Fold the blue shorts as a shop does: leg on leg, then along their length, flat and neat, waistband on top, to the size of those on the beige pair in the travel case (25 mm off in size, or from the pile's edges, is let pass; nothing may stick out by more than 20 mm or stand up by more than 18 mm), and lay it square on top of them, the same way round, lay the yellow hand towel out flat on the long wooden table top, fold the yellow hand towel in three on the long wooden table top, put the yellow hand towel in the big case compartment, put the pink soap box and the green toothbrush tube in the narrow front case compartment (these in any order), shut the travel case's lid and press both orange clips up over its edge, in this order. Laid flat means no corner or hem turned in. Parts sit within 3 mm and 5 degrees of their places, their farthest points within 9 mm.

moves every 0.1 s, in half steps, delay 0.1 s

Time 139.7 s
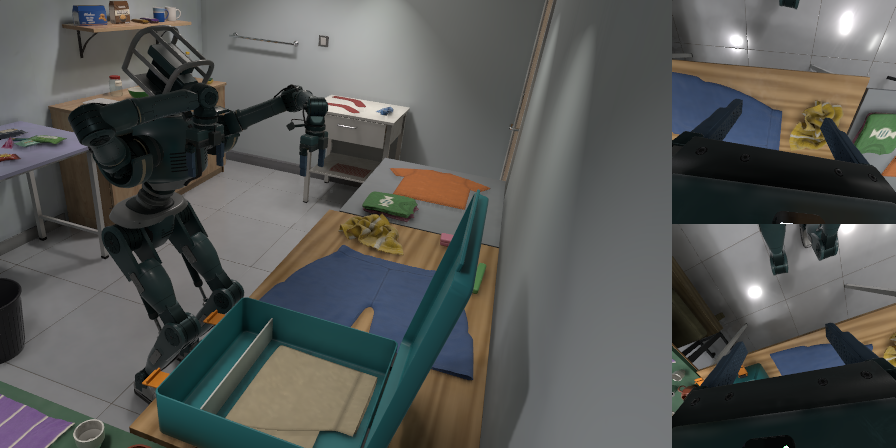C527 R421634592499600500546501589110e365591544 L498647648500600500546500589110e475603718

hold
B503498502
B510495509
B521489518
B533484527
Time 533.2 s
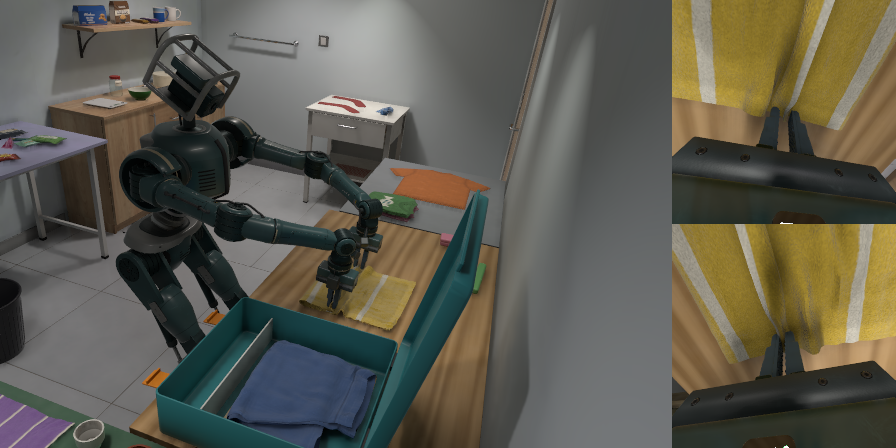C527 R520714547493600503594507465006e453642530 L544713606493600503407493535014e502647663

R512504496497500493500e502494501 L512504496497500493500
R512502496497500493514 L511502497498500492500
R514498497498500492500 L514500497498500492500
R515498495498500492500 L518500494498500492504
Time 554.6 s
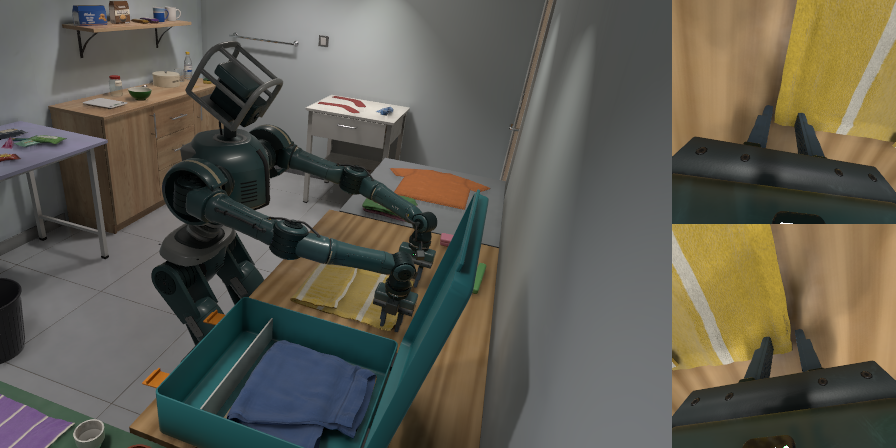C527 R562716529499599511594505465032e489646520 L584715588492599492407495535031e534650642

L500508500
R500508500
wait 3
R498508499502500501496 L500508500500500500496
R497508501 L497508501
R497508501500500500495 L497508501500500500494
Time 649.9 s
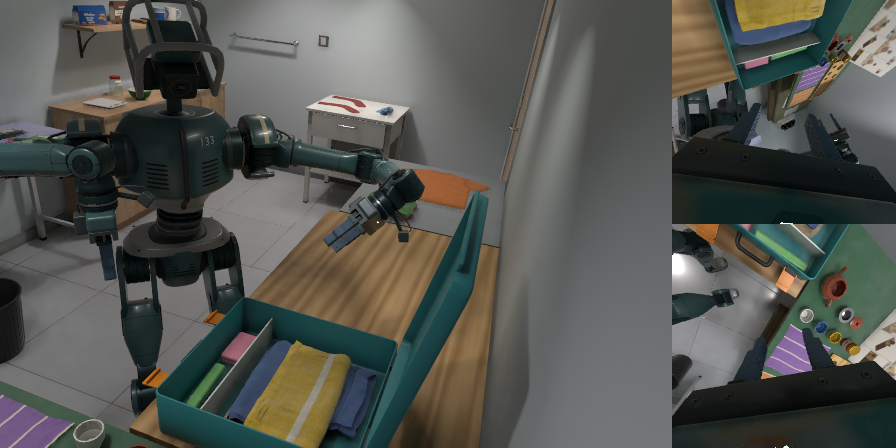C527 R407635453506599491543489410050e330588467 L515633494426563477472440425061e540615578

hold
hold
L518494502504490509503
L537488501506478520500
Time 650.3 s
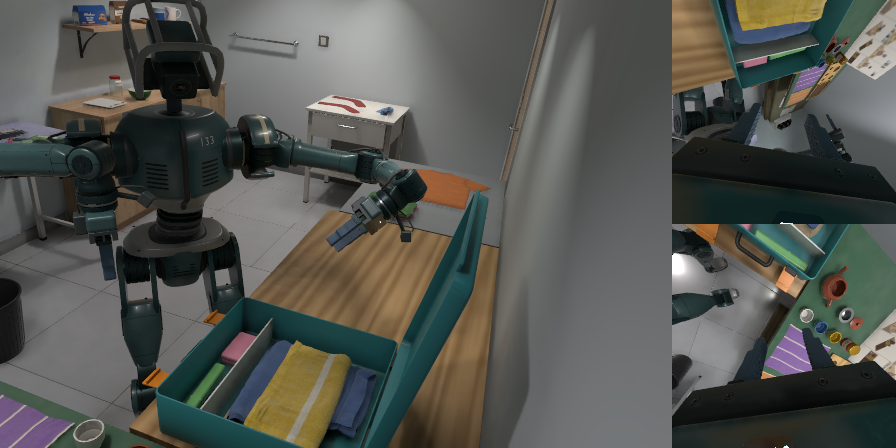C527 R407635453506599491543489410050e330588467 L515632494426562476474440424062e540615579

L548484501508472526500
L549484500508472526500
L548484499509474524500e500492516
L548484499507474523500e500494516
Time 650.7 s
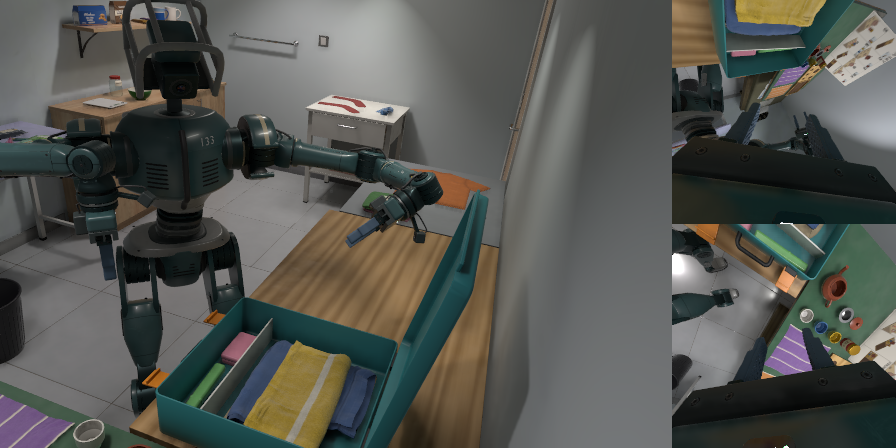C527 R407635453506599491543489410050e330588467 L525629494421550464500442418064e540615582

L549484500507472523503
L550486498508472526500
L550486498508472526500
L549488497509474524500
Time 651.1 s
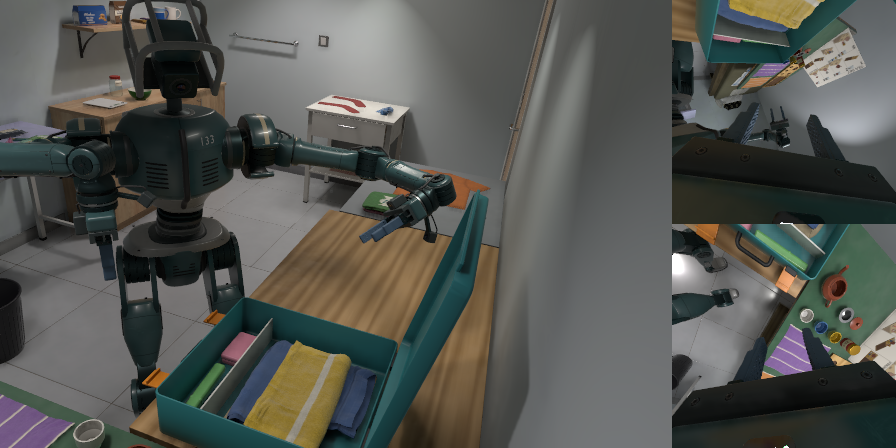C527 R407635453506599491543489410050e330588467 L535626493422539451526449418067e540615584

L548488494509474524500
L547490491509472524500
L546492490509472524500
L546492490506472525503
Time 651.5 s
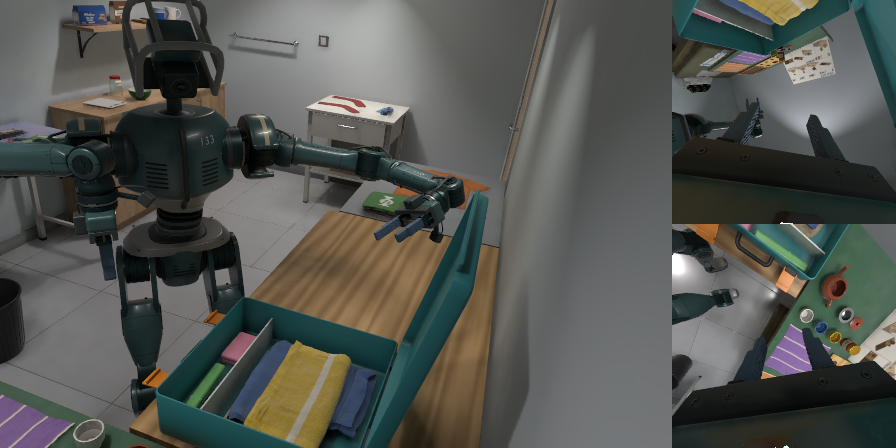C527 R407635453506599491543489410050e330588467 L545624492427529438550461423067e540615586

L546492490505474526500
L545494488503474525500
L545494488503474525500
L545494488503472525500
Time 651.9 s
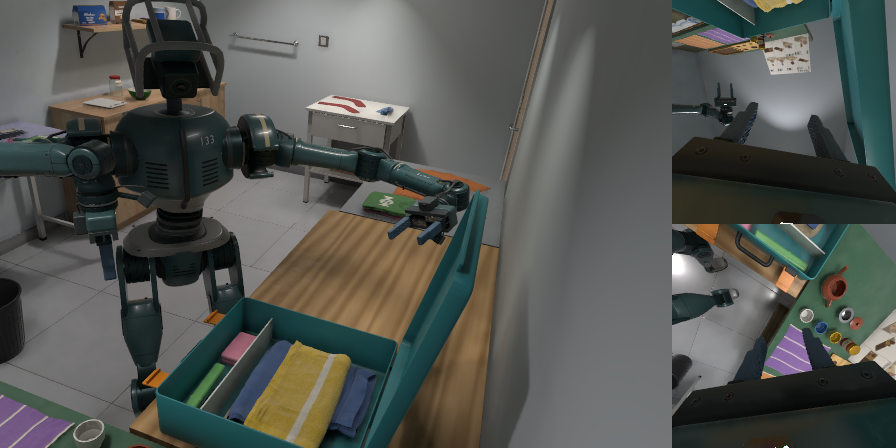C527 R407635453506599491543489410050e330588467 L555622490435519426570475433070e540616586

L545494488502472527500
L543494487502474527500
L543496487502474527500
L543496487503472525500
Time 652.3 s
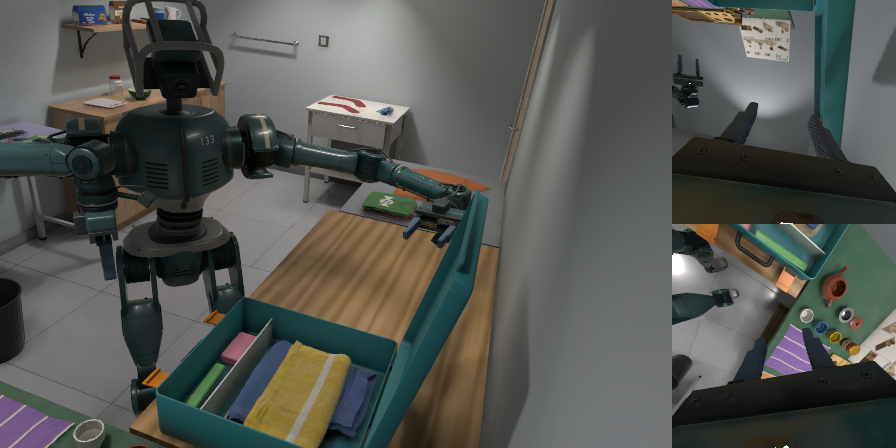C527 R407635453506599491543489410050e330588467 L564621487448509415585491447070e540617588

L543496487503472525500
L543496487500474526500
L544498485500474526500
L542498486503474525500
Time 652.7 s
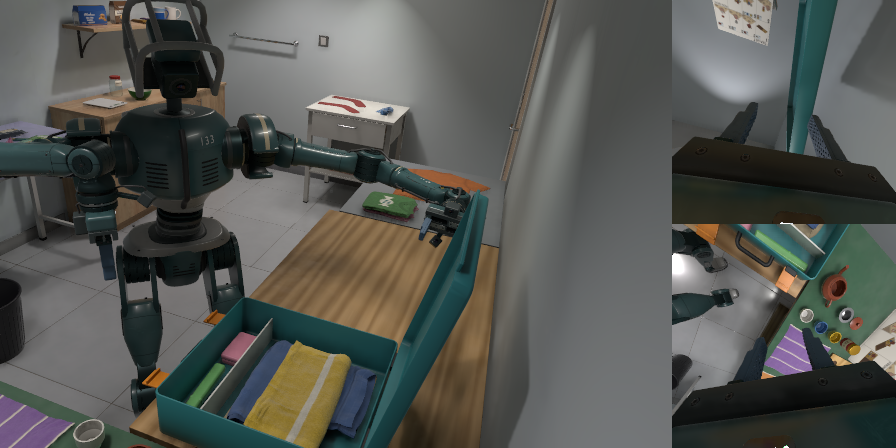C527 R407635453506599491543489410050e330588467 L573620484464502407593509465070e540618589

L533498488504478521500
L524500491502484515500
L513500494
hold
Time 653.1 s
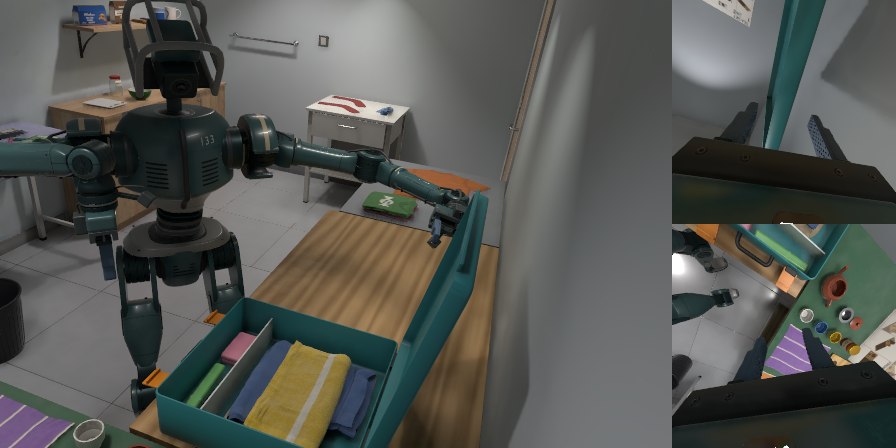C527 R407635453506599491543489410050e330588467 L580620482478500403595523478070e540618590

L500500500500500500500
hold
L498500499500500500496
L496500491
L495500478500500500495
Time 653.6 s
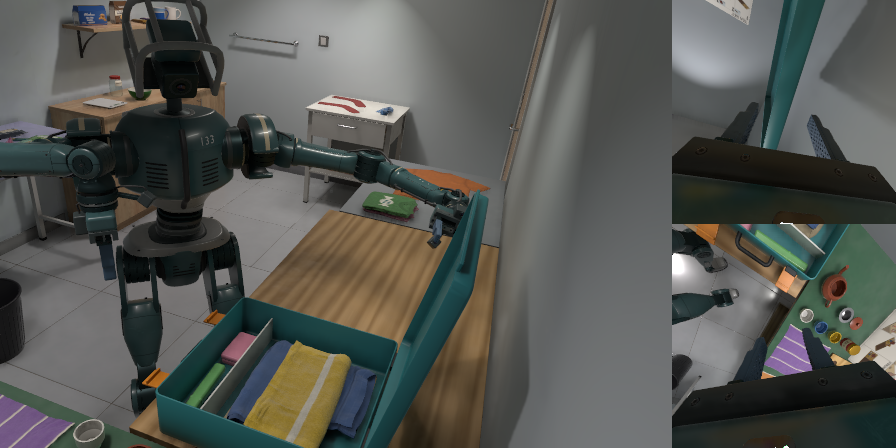C527 R407635453506599491543489410050e330588467 L580620481478500402595523479066e540618589

L491500464500500500495
L489500456500500500495
L488500455500500500495
L486502454500500500495
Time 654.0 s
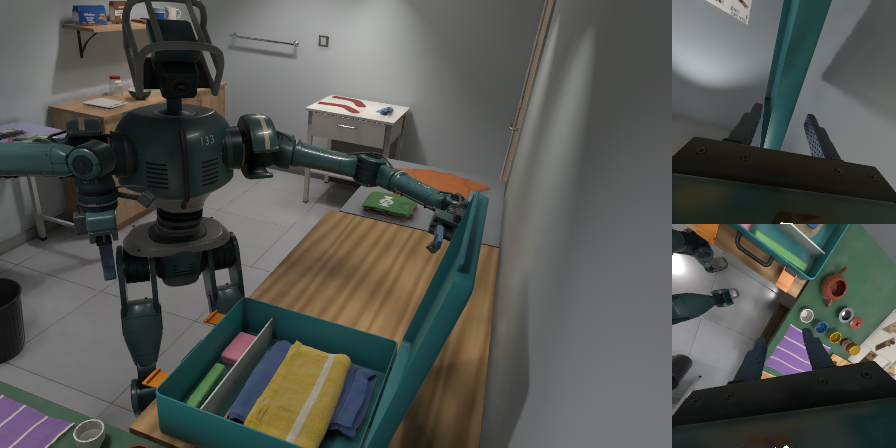C527 R407635453506599491543489410050e330588467 L578620474478500403595523478056e540619584

L484500453498500499495
L485498456498502499495
L487496468499504497495
L487496483499504495495
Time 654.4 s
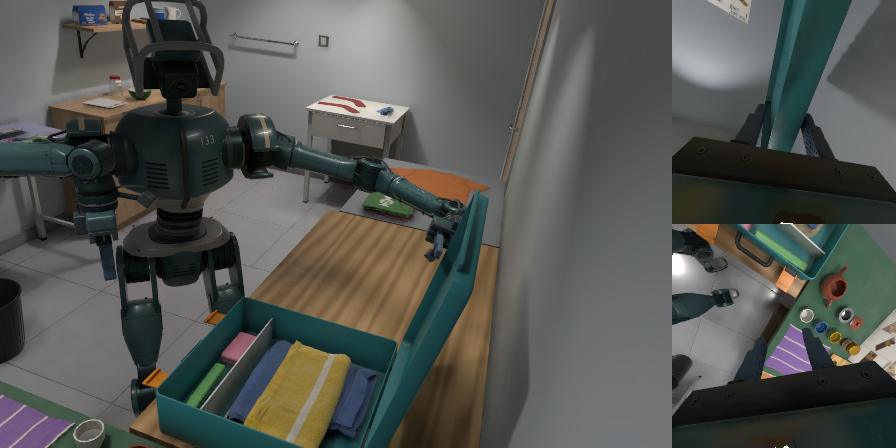C527 R407635453506599491543489410050e330588467 L575620465477499403595523477046e539620577

L482492496498504492496
L476488504497504489496
L469482509496504488500
L465480511496506488500
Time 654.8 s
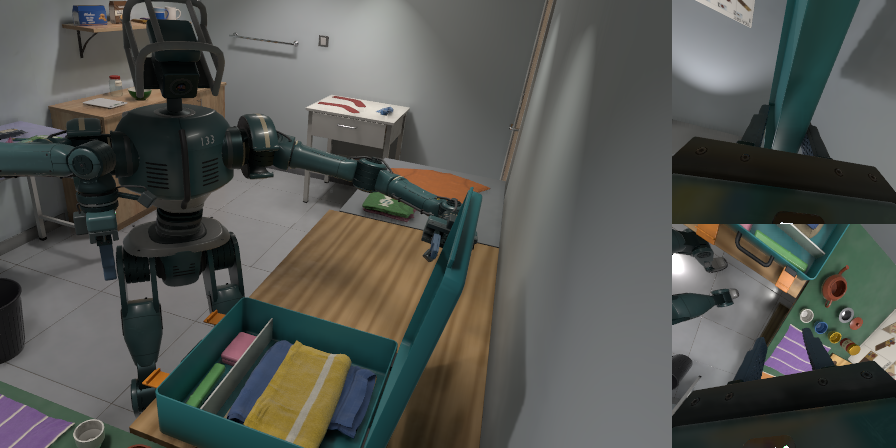C527 R407635453506599491543489410050e330588467 L571618464474500403595516474040e539620576

L463482510497506486500
L465484511497504486497
L463484510497504486500
L463484510497504486500
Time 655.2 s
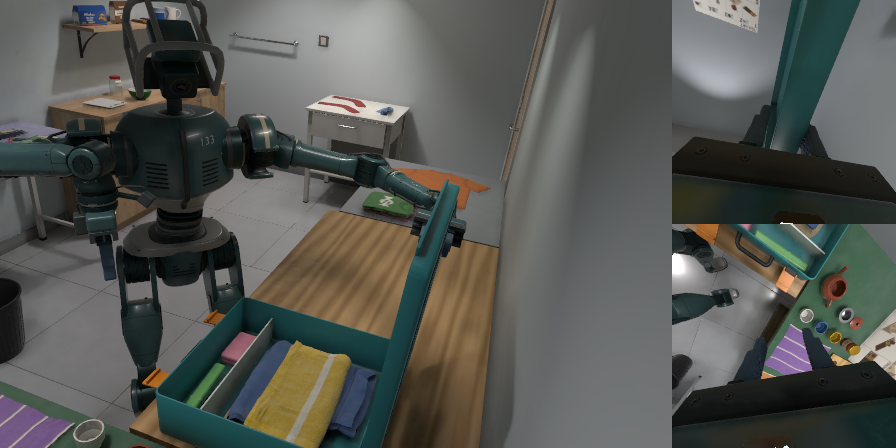C527 R407635453506599491543489410050e330588467 L563615466471500404595506471038e540619582

L462484509495504485500
L460486511495504485500
L462486509494504487500
L460488508496504488497
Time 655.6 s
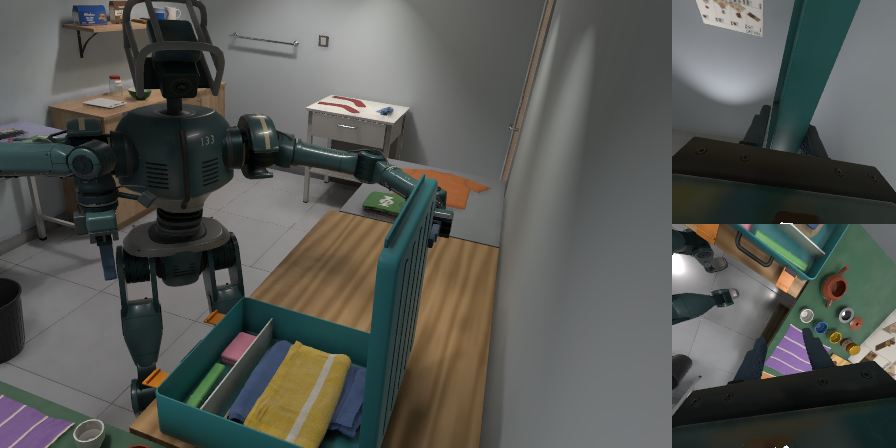C527 R407635453506599491543489410050e330588467 L556612469468500405595495468037e540618587

L458490507497504486500
L458488507495504485500
L466488505495504490500
L475492503495504492500
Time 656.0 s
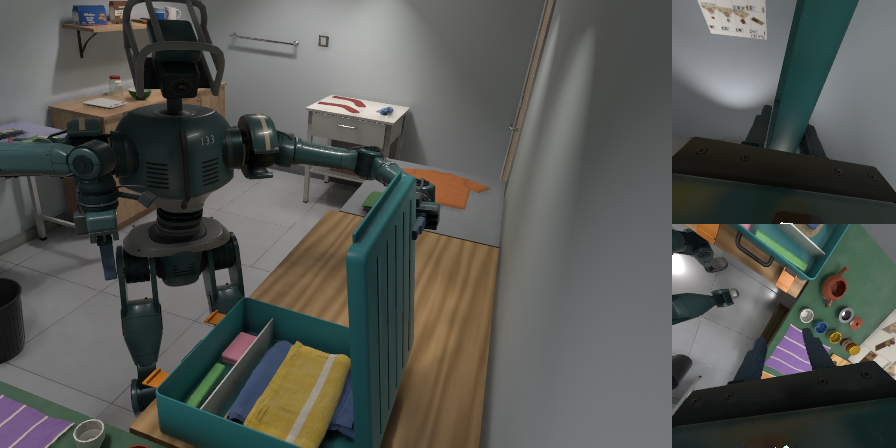C527 R407635453506599491543489410050e330588467 L548610471466500406593486467034e540617592

hold
L492498498
L496498495
hold
hold
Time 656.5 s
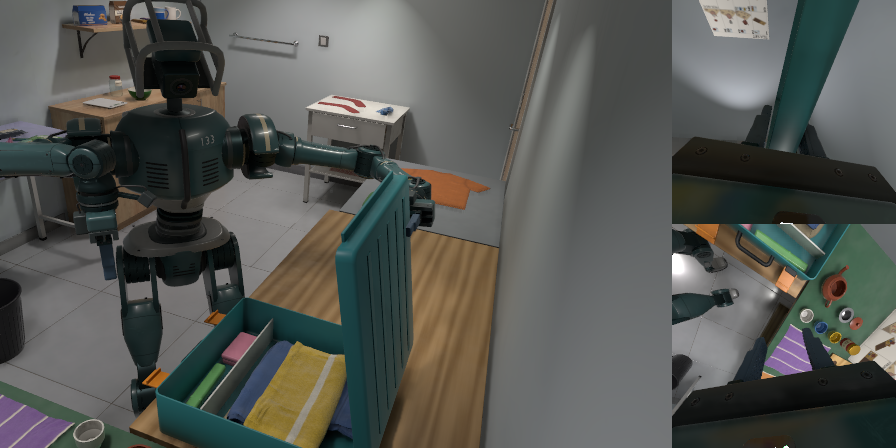C527 R407635453506599491543489410050e330588467 L546609472465500406592483466034e540616594

L492498498499502497503
L486498501499502495507
L476498504497500493500
L468498506496500491500
L457498509495502485500
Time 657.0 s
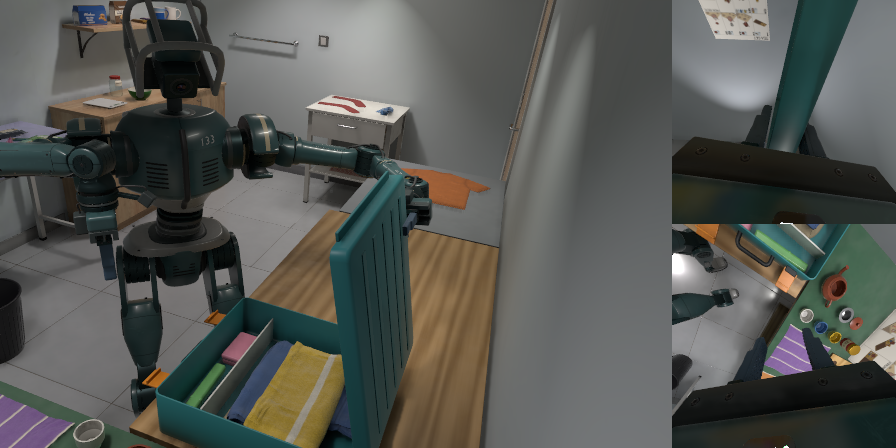C527 R407635453506599491543489410050e330588467 L544609473465500406592480466034e540616595

L452498510493502481500
L442500511493502481500
R498500499 L436500513493502481500
L432502512491502480500
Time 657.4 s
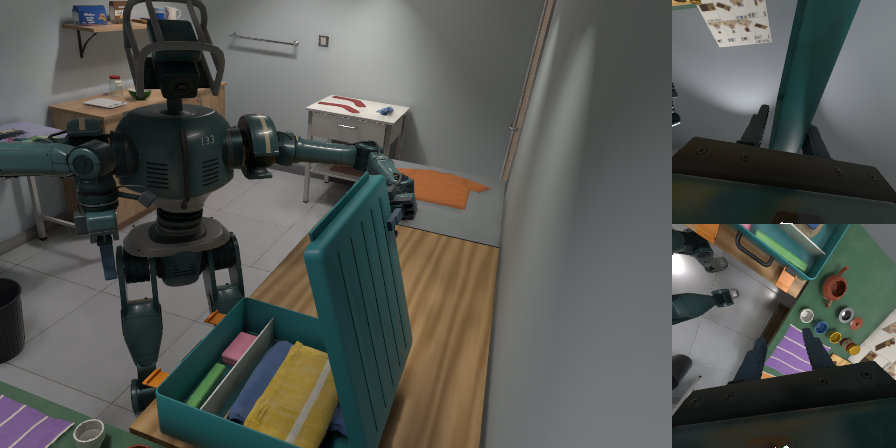C527 R407635453506599491543489410050e330588467 L535610475465500406589468467041e539615600

L432504512491500480500
L432510512492502479500
L433514513492502479500
L440522515494500480500
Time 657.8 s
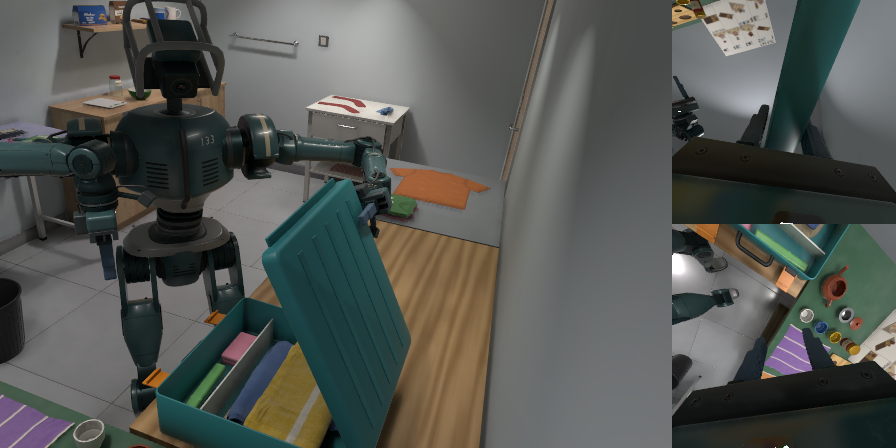C527 R407635453506599491543489410050e330588467 L521611479465500406583454469042e538613605

L443524517494500480500
L445528518494502480500
L445532518494502480500
L445534518492500479500e496514507
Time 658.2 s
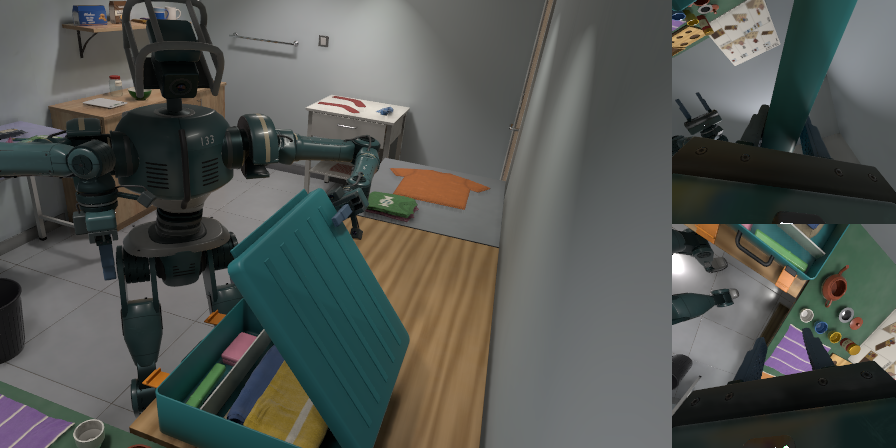C527 R407635453506599491543489410050e330588467 L508616482465500406575440472042e537614608

L445536518492500479500
L445540518492502479500
L448542520494502480500
L454540519494500480500
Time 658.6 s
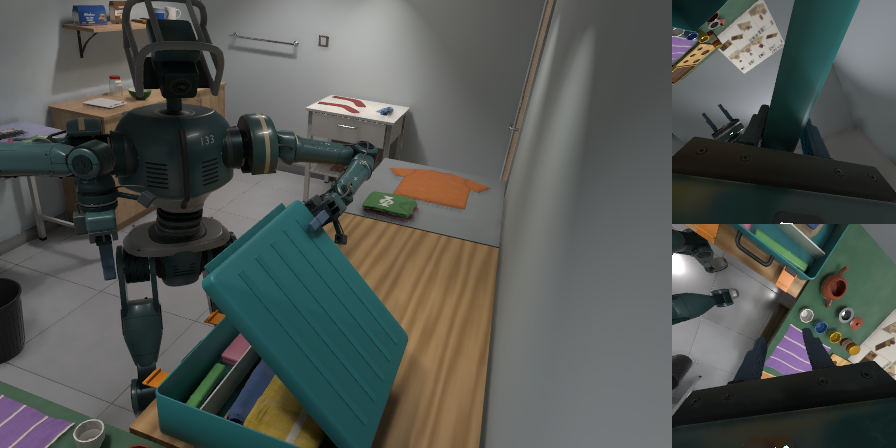C527 R407635453506599491543489410050e330588467 L497623485465500406566429475042e536620609

L454540519494500480500
L455542517491500480500
L457544516491500480500
L457546516493500481500
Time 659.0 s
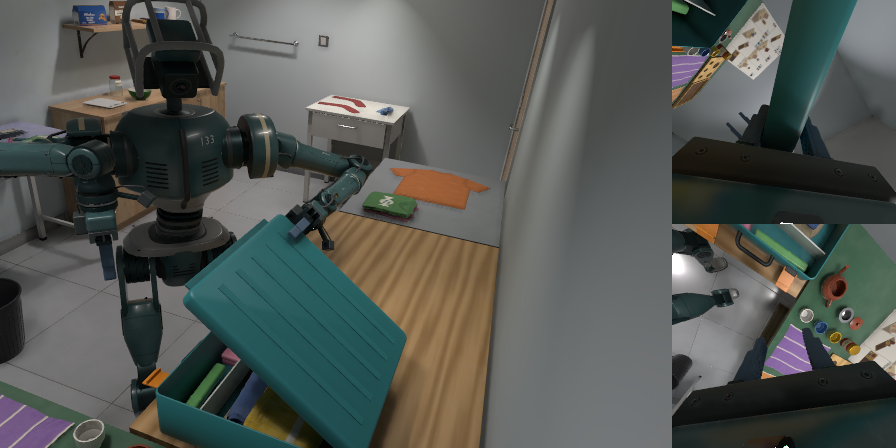C527 R407635453506599491543489410050e330588467 L487632489465500406555419480042e531633612

L457546516494500482500
L458548514495500481500
L460550515495500481500
L462550517494500482500
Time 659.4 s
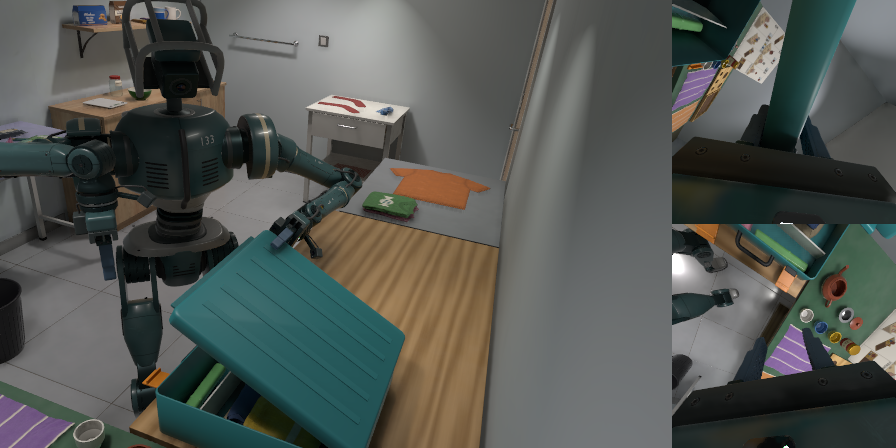C527 R407635453506599491543489410050e330588467 L480641492465499406545412484042e525644614

L465550516493500484500
L466550514494500482500
L467548512494502482500
L471548513495500485500
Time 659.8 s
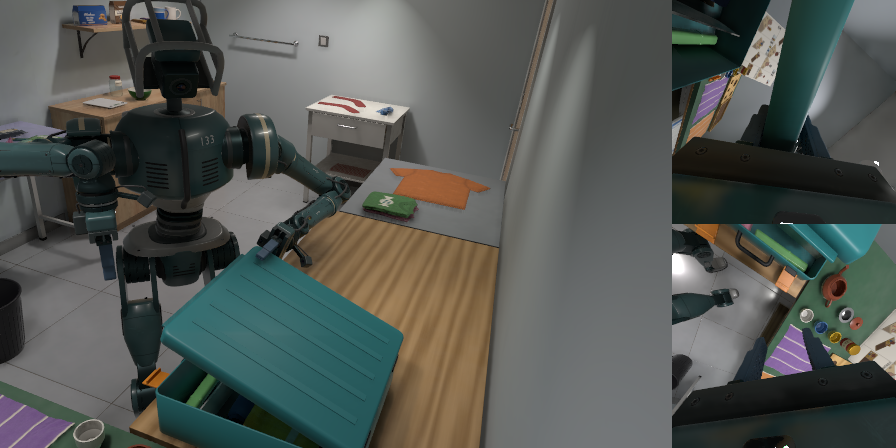C527 R407635453506599491543489410050e330588467 L471652496465499406531406489042e517653618

L474548512495500485500
L474544512495500485500
L478544510497500486500
L479542508497500489500
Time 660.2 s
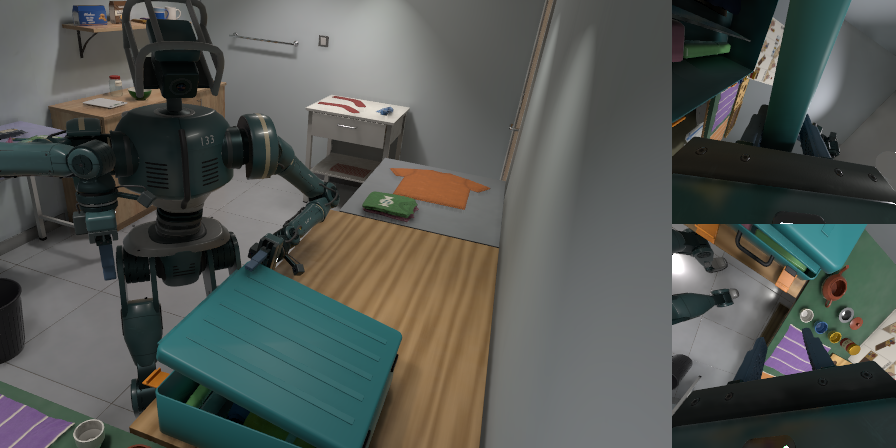C527 R407635453506599491543489410050e330588467 L465662498465499406520402493042e509659621

L481540507497500489500
L486532508496500491500
L490522505497500493500
hold
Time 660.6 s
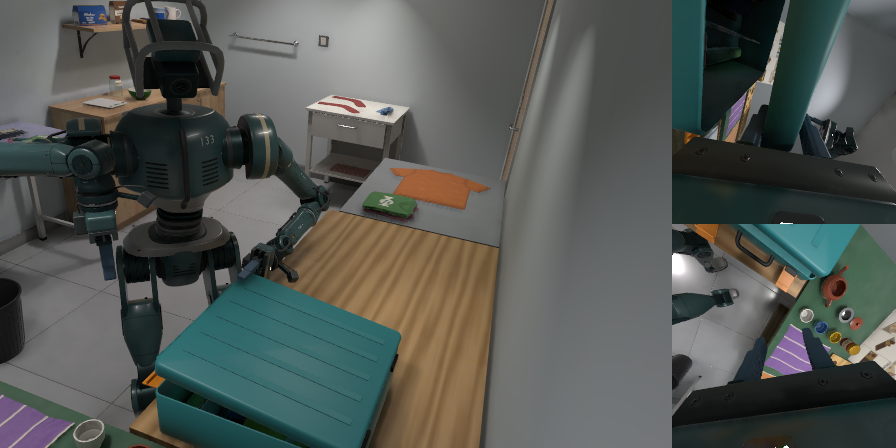C527 R407635453506599491543489410050e330588467 L461671500465499406512401496042e502663623

L499502502
hold
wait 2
L497500501499500497500
L492502502
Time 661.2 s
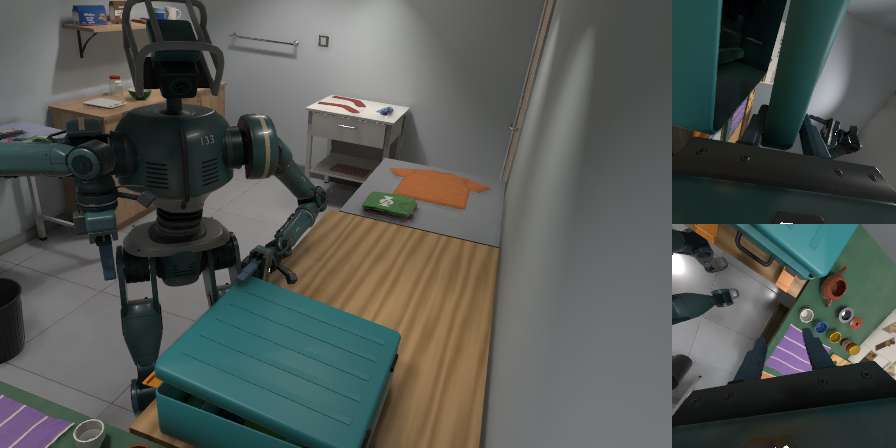C527 R407635453506599491543489410050e330588467 L461672500465500406511401496042e500663624

L486504503498500496500
L485506505499500495500
L482506506497500493500
L482506506497500493500
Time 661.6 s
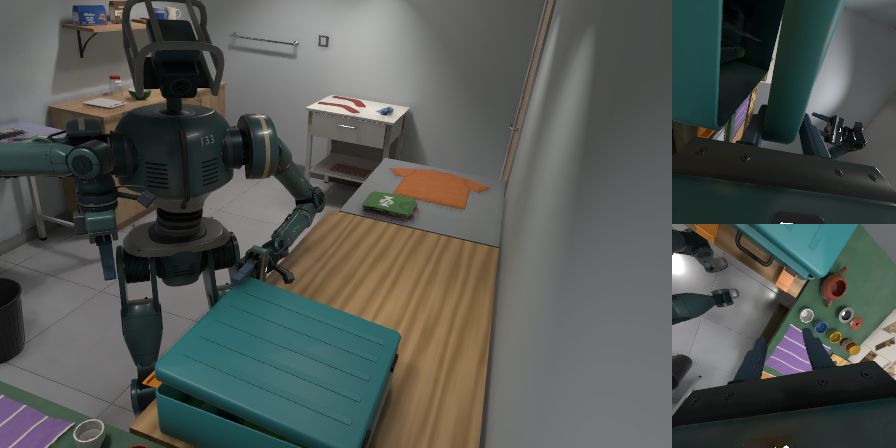C527 R407635453506599491543489410050e330588467 L458673501465500406507400497042e498664624

L481506505499500495500
L482504506499500495500
L485504505499500495500
L489502503
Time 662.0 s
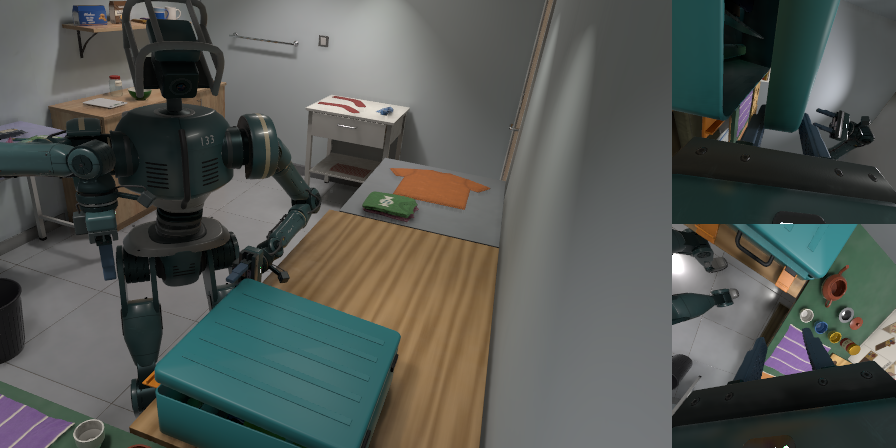C527 R407635453506599491543489410050e330588467 L455674502465500406504400499042e495666625

L495500501
L497500501
hold
hold
hold
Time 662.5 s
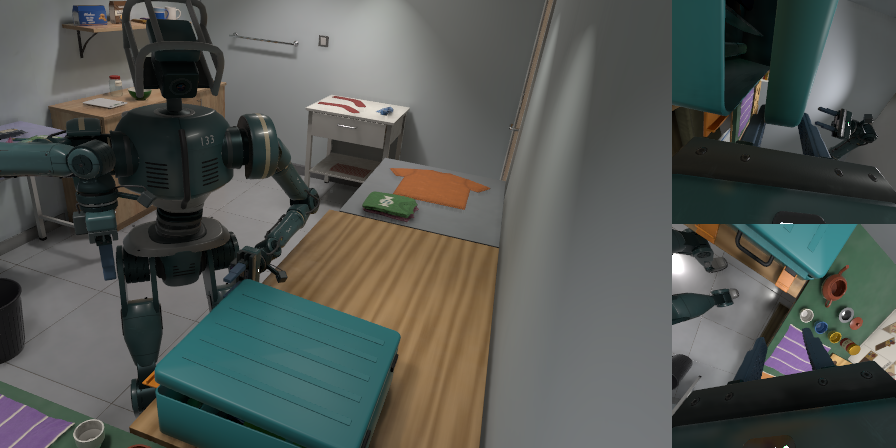C527 R407635453506599491543489410050e330588467 L453675502465500406502400499042e494666626

L500502500498500499500
L500504500
L500506500
L500508500
L500508500
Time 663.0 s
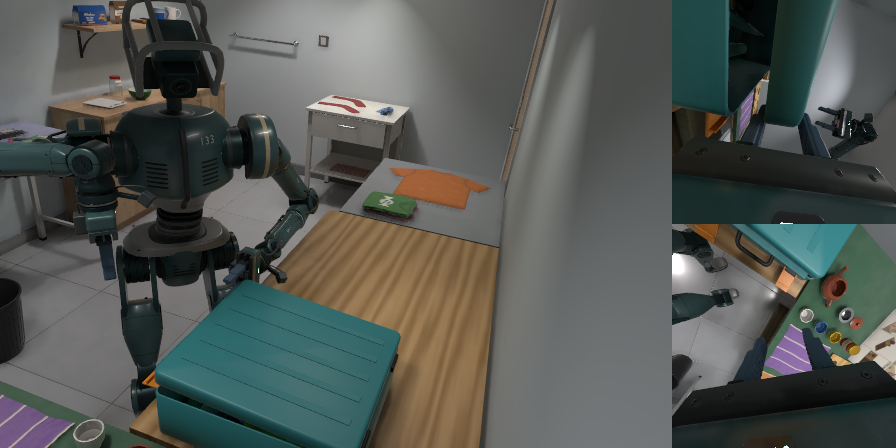C527 R407635453506599491543489410050e330588467 L453675502465499406502400500042e493666626

L500508500
L500508500501500498500
L500510500
L500508500
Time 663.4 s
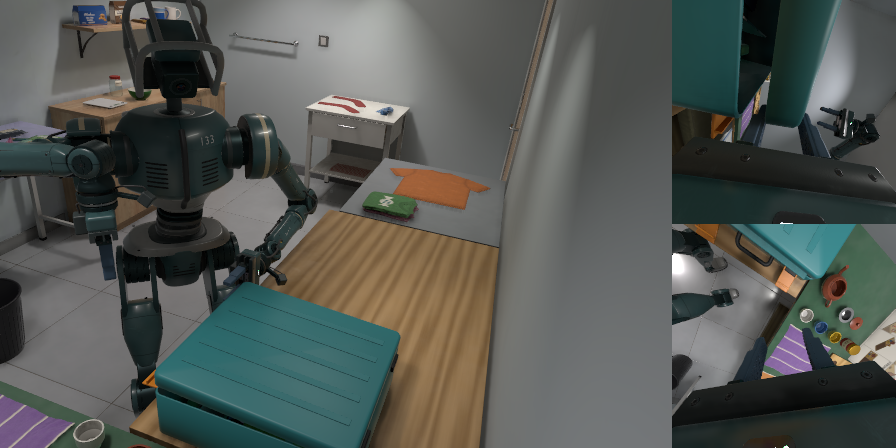C527 R407635453506599491543489410050e330588467 L453677502465500406501400500041e492667626

L500508500
L500508500498500499500
L500510500
L500510500
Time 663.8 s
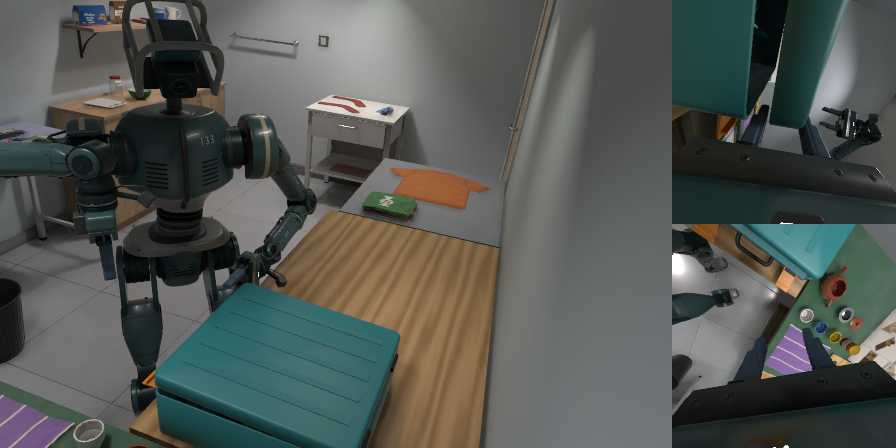C527 R407635453506599491543489410050e330588467 L453679502465500406501400500041e491667626

L500508500
L500508500
L500508500
L500506500
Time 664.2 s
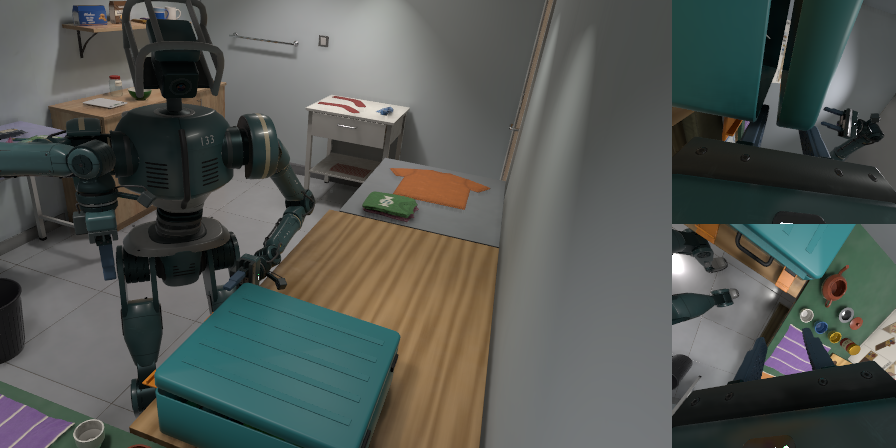C527 R407635453506599491543489410050e330588467 L453680502465499406501400500041e490668626

hold
hold
L500500500
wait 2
R520510505500500500496 L499500502
R542524512500500500488 L496500502501500498500
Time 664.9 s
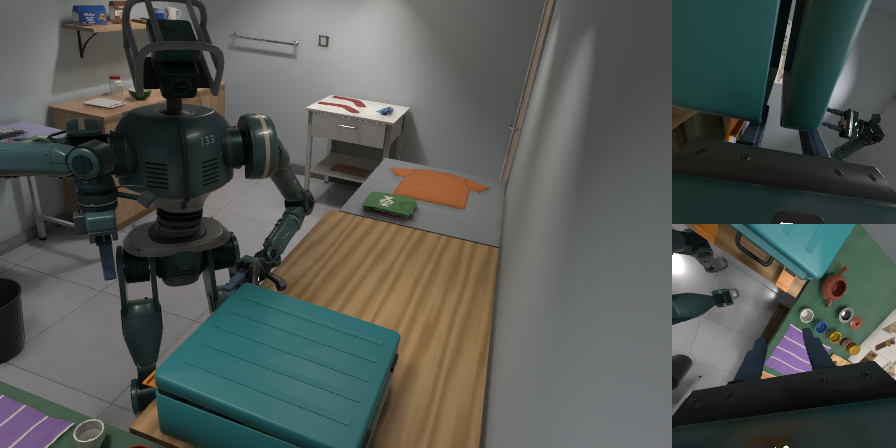C527 R407635453506599491543489410050e330588467 L453682502465499406501400500041e490668626

R567540517498500499500 L495502504
R581548521497500501492 L495502504
R584552523497500501500 L495502504
R584550523497500498492 L497500505
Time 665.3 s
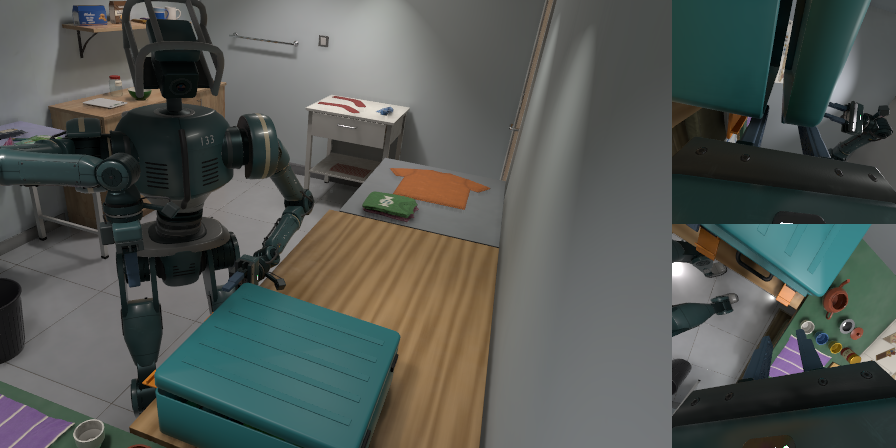C527 R419642456505599490543489410031e341589463 L452682503465500406500400500041e489668627

R580550518 L496502507503500499500
R574550517498500499494 L494502506
R569550514e572514497 L495502504
R566548515498500499496 L498500503
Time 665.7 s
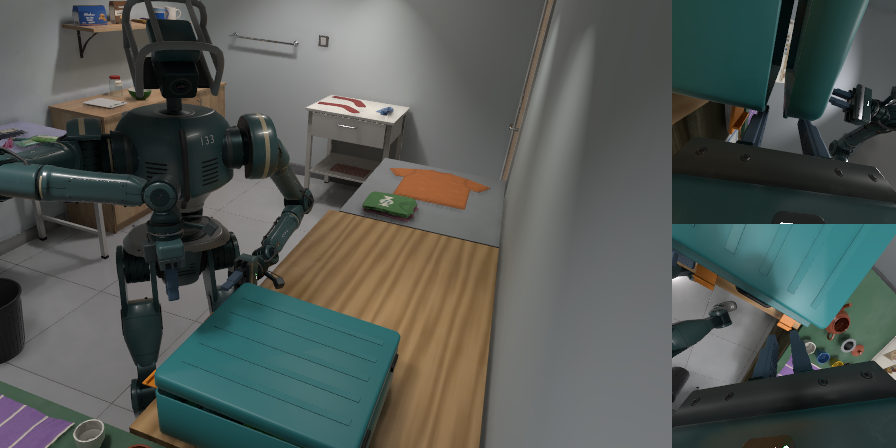C527 R436653460506599488543487411017e358592460 L451682504465501406499400499041e489667628

R563546512 L498500503
R558546512498500499496 L497502505503500499500
R557546511 L497502505
R553546509
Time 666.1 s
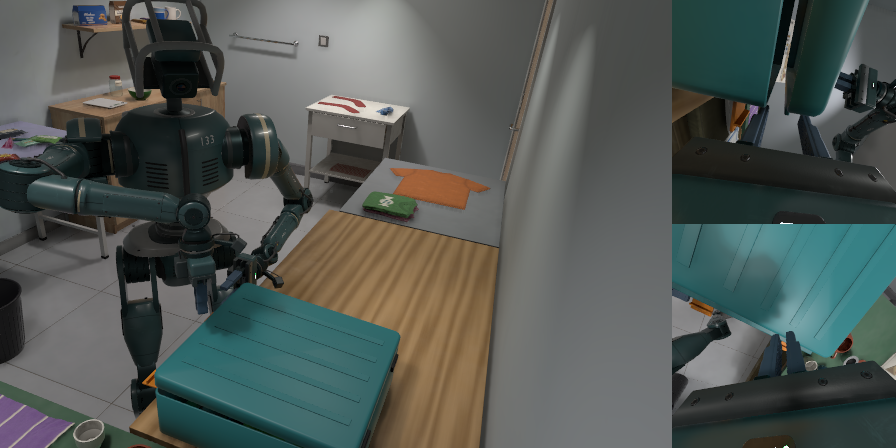C527 R449663463506599487543486411007e373596460 L451682505465502406499400498041e488667628

R550544507501500498500 L498500503
R545542507501500498493 L498500503
R535534505 L498500503
R524526503
